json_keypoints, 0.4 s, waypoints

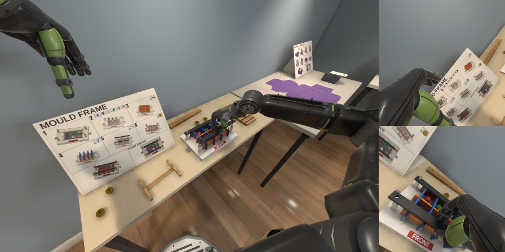R 496 -288 104, -2 -1 -100, 93 36 -2, 13, tips 14 32 124, 23 59 125, 6 59 125, -10 43 56, -22 42 51. L 443 126 424, 0 0 -100, -100 0 0, 96, tips 15 12 123, 21 -106 124, 4 -106 125, -13 -107 122, -28 -104 102. Base. Camera 102 -26 546, 70 -21 -68, -29 -96 0
{"right": {"points": [498.2, -286.2, 224.1, 480.3, -293.4, 104.6, 510.8, -281.6, 103.8], "thumb": [13.9, 31.7, 123.8], "index": [23.1, 59.4, 125.0], "middle": [6.1, 59.4, 125.3], "ring": [-10.5, 42.8, 56.2], "little": [-22.0, 41.5, 51.4]}, "left": {"points": [443.1, 125.9, 544.3, 384.8, 125.9, 424.5, 500.8, 126.0, 424.2], "thumb": [15.1, 12.0, 123.1], "index": [21.1, -105.7, 124.2], "middle": [4.0, -106.2, 125.3], "ring": [-12.5, -106.9, 121.5], "little": [-28.1, -104.4, 102.2]}, "base": [0.0, 0.0, 0.000]}

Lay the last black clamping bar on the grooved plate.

{"right": {"points": [499.1, -284.7, 221.7, 486.6, -290.6, 102.0, 505.5, -283.2, 101.4], "thumb": [14.9, 51.6, 116.9], "index": [21.6, 50.1, 121.4], "middle": [5.9, 48.9, 120.6], "ring": [-10.7, 43.1, 56.1], "little": [-21.3, 40.7, 52.2]}, "left": {"points": [443.3, 125.9, 544.2, 385.1, 125.9, 424.4, 501.1, 126.0, 424.1]}, "base": [-0.1, 0.1, 0.000]}
